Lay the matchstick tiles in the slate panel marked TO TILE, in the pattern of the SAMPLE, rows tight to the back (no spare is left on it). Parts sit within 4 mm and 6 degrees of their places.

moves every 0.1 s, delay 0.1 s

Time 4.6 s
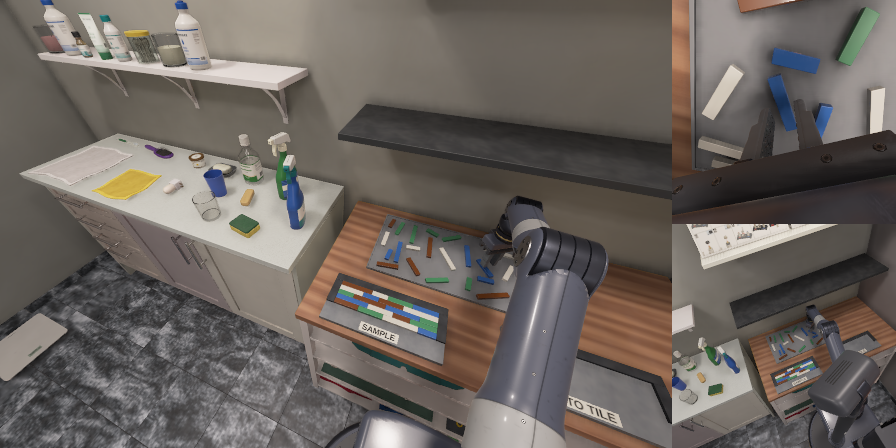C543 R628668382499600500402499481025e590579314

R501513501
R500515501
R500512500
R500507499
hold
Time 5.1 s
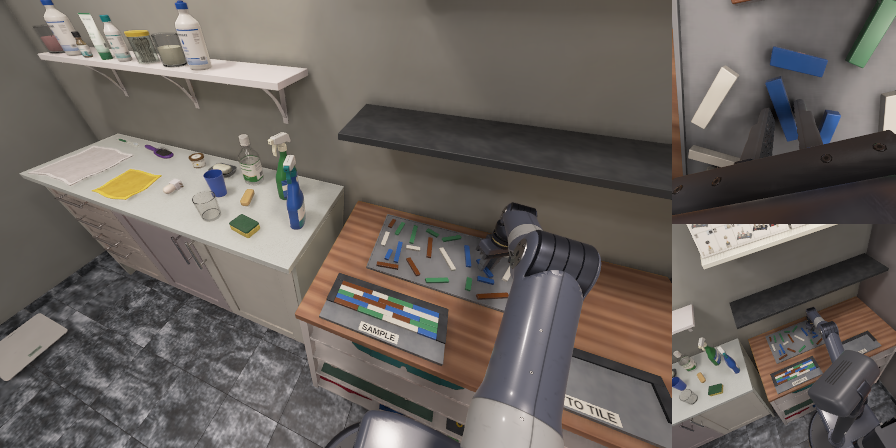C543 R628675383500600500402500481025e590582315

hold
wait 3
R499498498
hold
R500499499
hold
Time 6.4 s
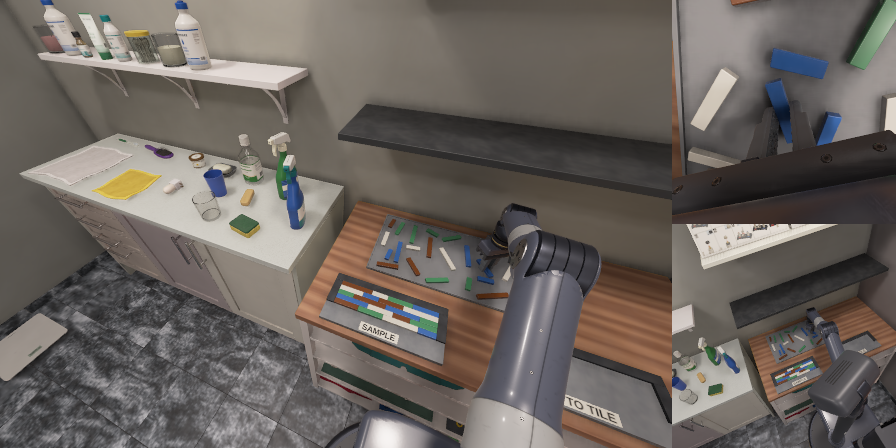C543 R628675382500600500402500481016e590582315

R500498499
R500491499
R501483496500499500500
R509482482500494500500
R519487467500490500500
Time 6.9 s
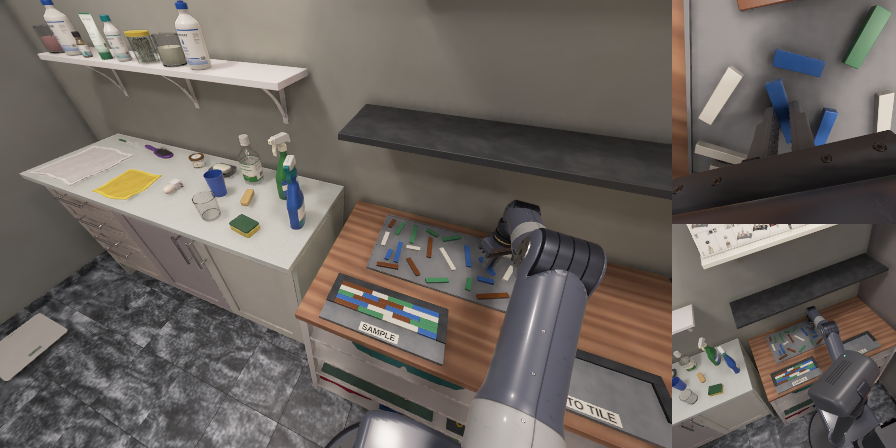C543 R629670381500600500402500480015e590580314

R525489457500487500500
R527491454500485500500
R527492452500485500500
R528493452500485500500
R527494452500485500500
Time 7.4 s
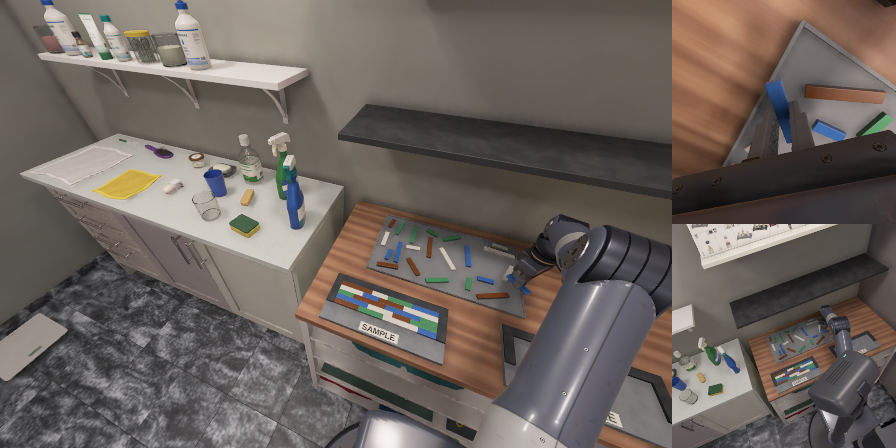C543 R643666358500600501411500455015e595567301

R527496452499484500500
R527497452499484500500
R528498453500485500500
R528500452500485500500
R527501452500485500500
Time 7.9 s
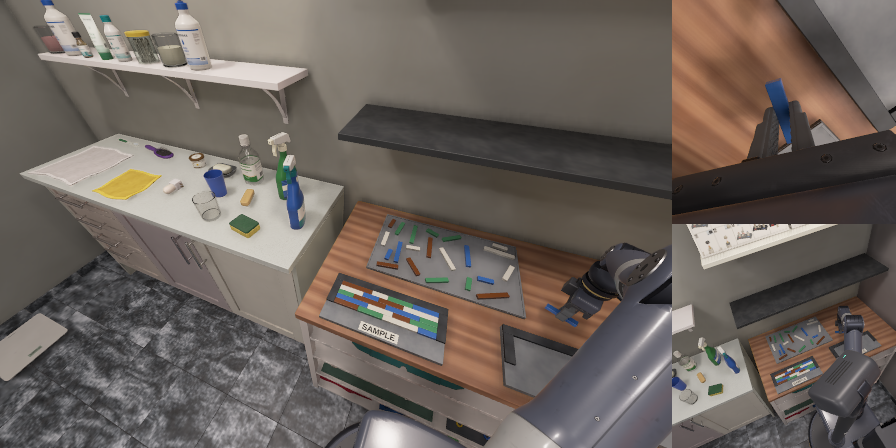C543 R658664333500600501427500432015e603560288

R527502452500485500500
R527502452500484500500
R527504452499484500500
R527506453499485499500
R525507457500486499500
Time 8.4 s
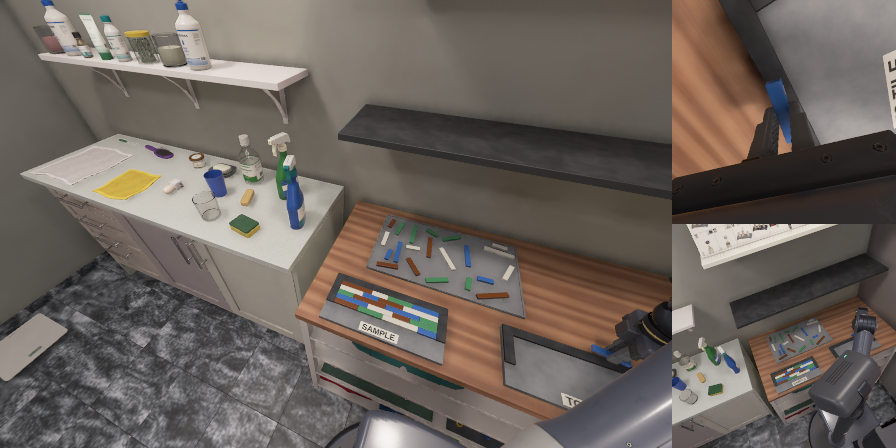C543 R673666307499600500450500413015e611560276

R520507464500488500500
R512505478500493500500
hold
hold
hold
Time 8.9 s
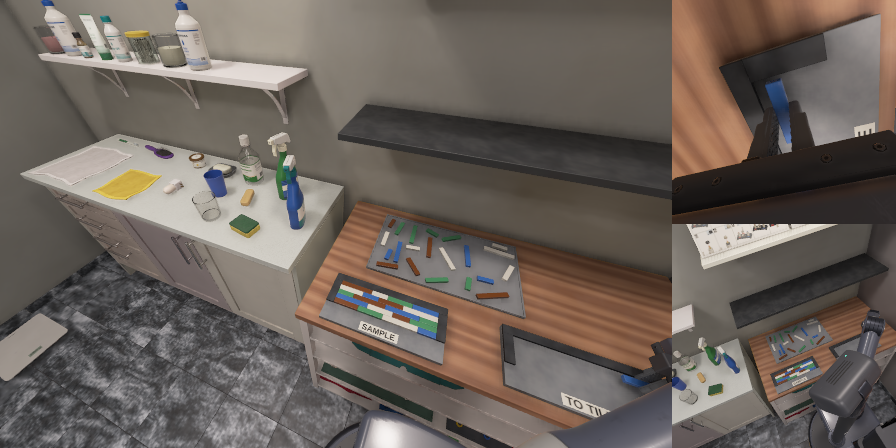C543 R681669294500600501463501407015e616563268

hold
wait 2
R498499501
hold
R499499500
hold
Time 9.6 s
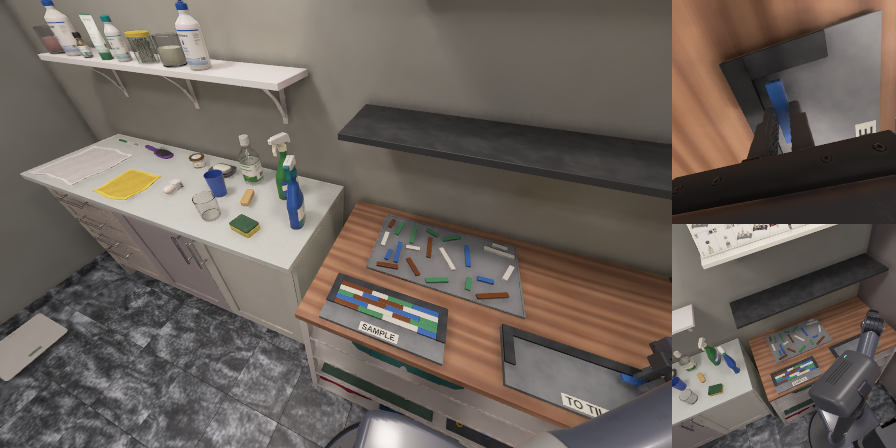C543 R681669295500600501462500407015e616563269

hold
R500505500
R500510500
R500510500
R501507500
R502504500
R502500499
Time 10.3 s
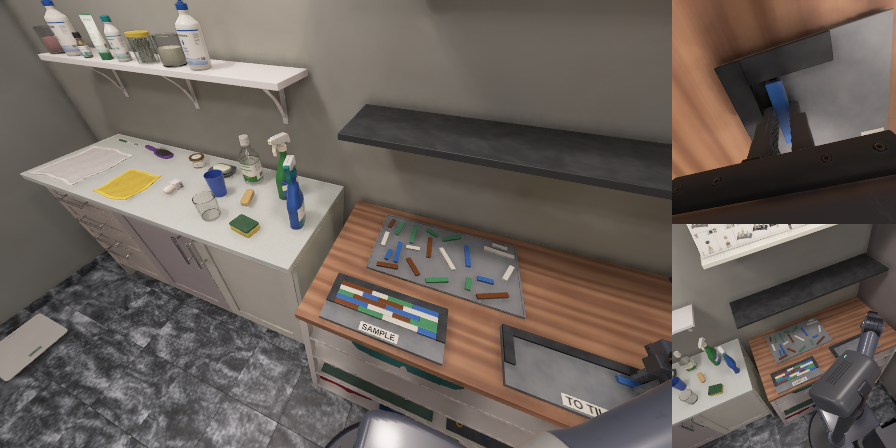C543 R681673295500600501462500407015e618565269

hold
hold
R500500499500500499510
R500500499500500499507
hold
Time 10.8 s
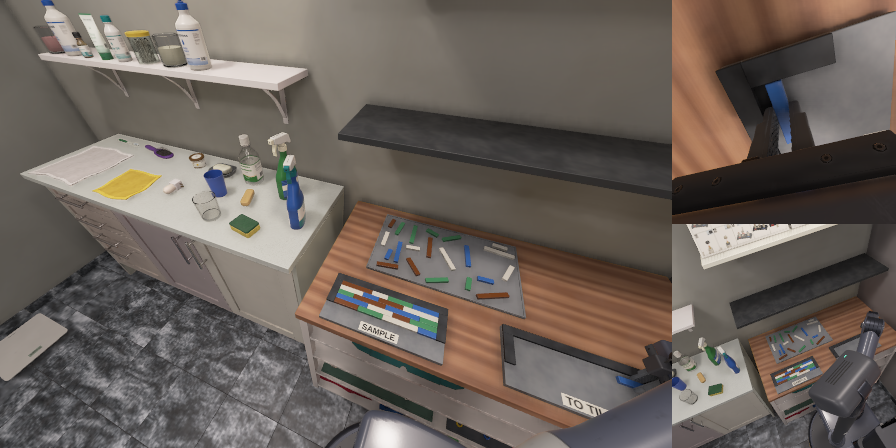C543 R682673295500600501462501407015e618565269

hold
R499498500
R499493500
R497489498500500501500
R492491486
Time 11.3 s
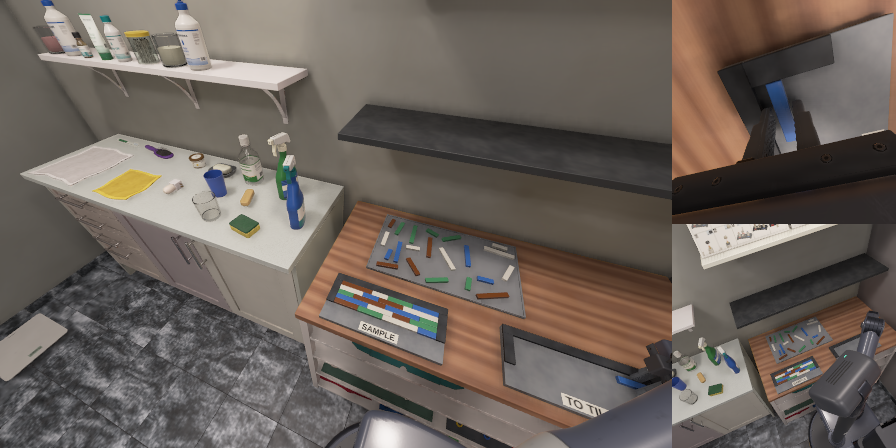C543 R682672295500600501462501407022e617565269

R487497475
R491504481
R497508494
R503507507
R506502514
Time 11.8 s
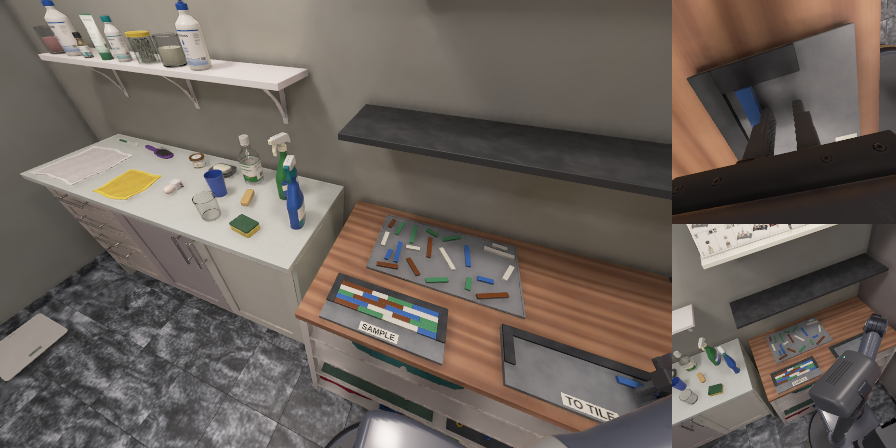C543 R678673288499600501462500407022e616561265

R505500511
R502499504
hold
hold
R498494494
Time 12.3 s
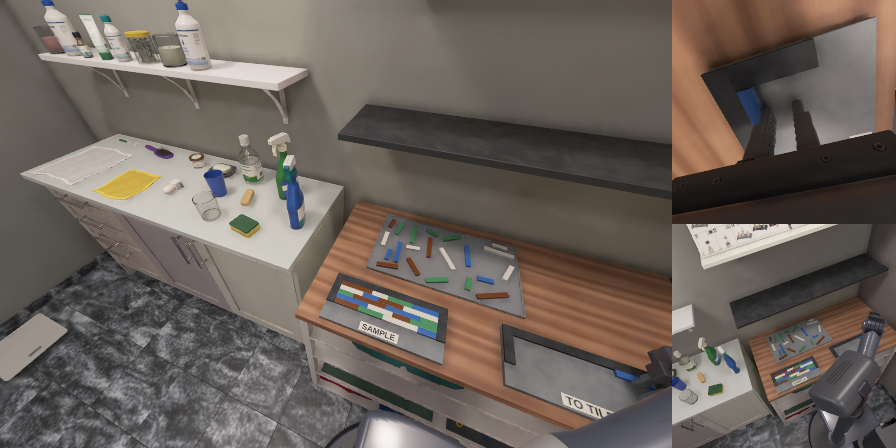C543 R680673292499600500463500407021e617564268

R494489491500500499500
R487488507499498497500
R482491529499496496500
R477493543498494495500
R476495546498494495500
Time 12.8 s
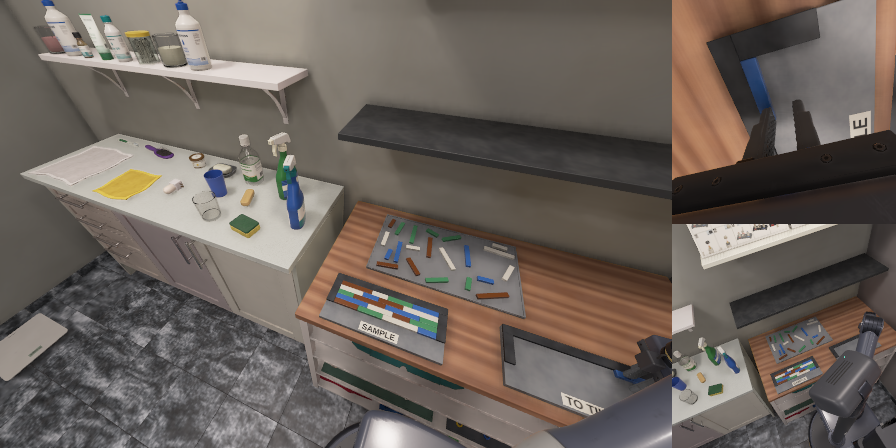C543 R674669298504600499466501406022e612559269

R475495547498494494500
R475495547499494494500
R475495546499494495500
R475495547499494495500
R475496547499494494500
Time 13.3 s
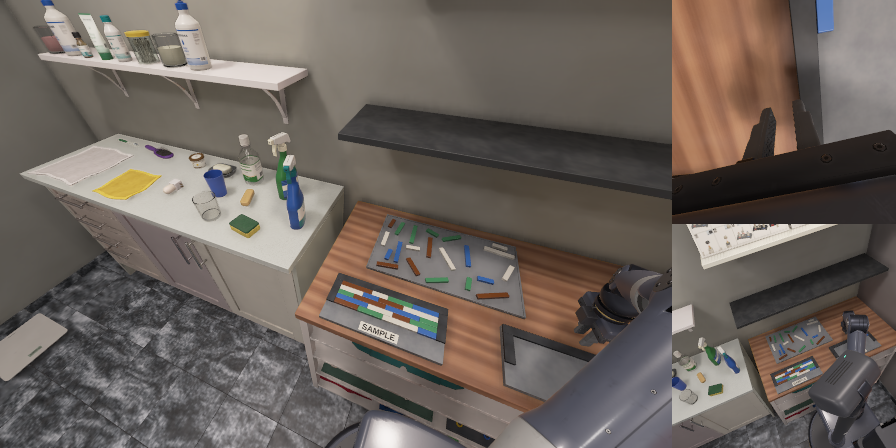C543 R661666323514599497477500403022e602556282

R476497546499494494500
R475497547499493494500
R475498547499494494500
R475498546500494494500
R475498546500494495500
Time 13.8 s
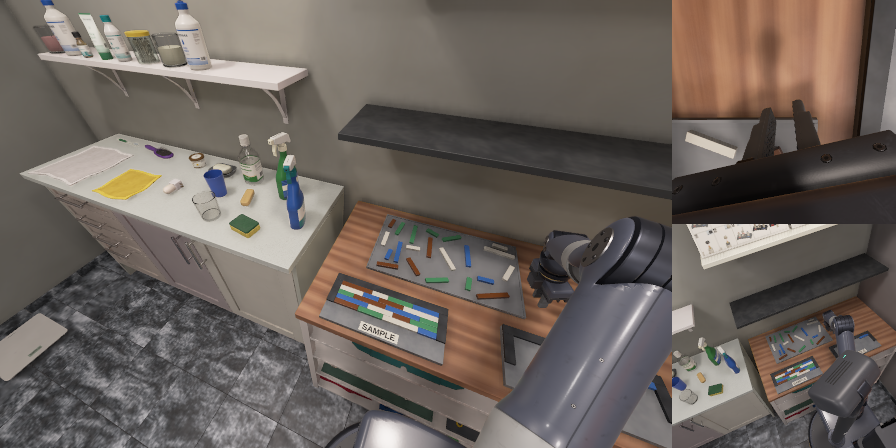C543 R647665349526597497489500401022e592558295

R476498546500494495500
R476499545500494494500
R475499546500493494500
R476499546501493494500
R476500546501494494500
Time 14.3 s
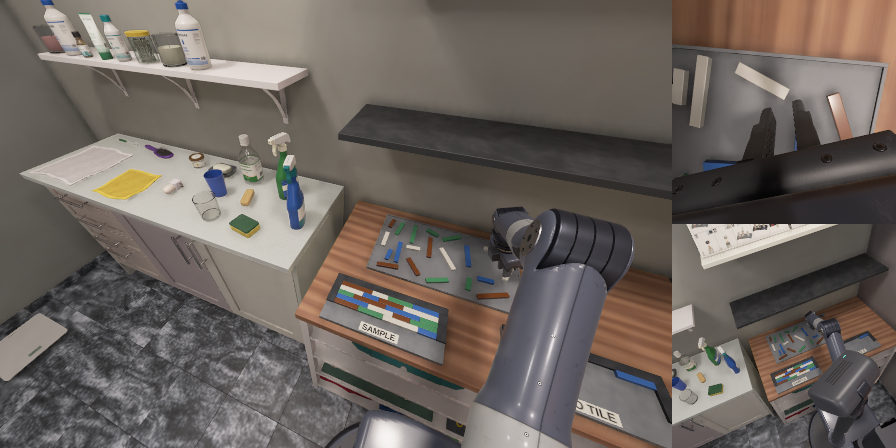C543 R634665374536593500501500400022e582565308

R476500546501494494500
R476501546501494494500
R476501546501494494500
R476501545501494494500
R476501545501494494500
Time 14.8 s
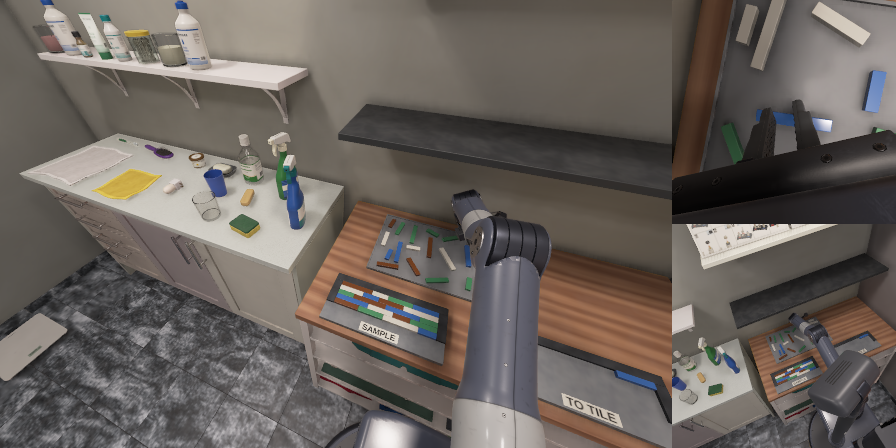C543 R621665400546589506512500401022e573578320

R478503542501494495500
R482503536501495496500
R489501521501497497500
hold
hold
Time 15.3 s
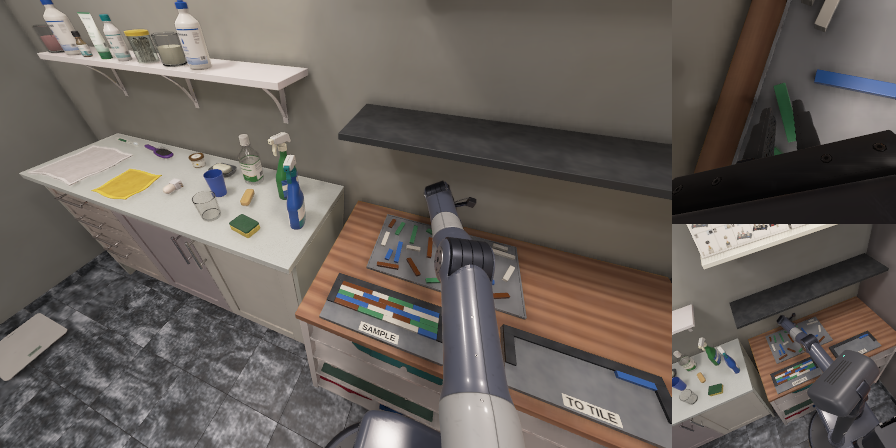C543 R611667417552585510520499402022e566600329

hold
hold
hold
R501499498
R502499498
hold
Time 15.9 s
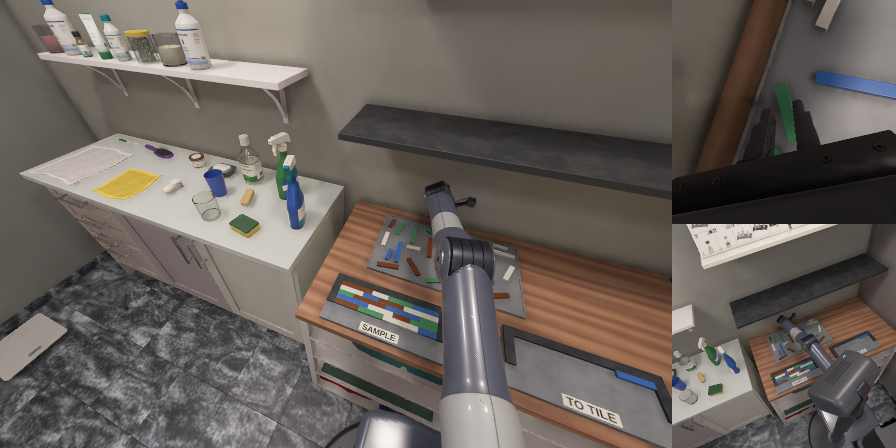C543 R612667417552585510520500402022e566600330

hold
hold
R500507498500500501500
R499515498501500501500
R499516499
R500512499
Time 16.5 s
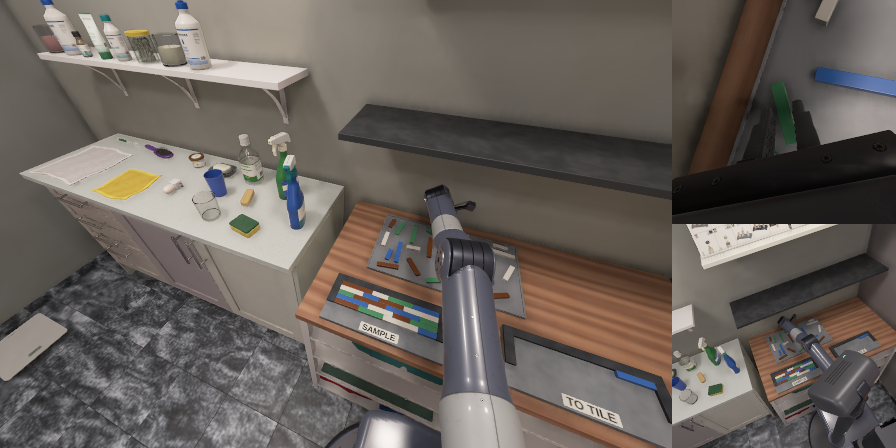C543 R612671417551585511520500402022e566601330

R500507499
hold
hold
hold
R501499499500500500478
hold
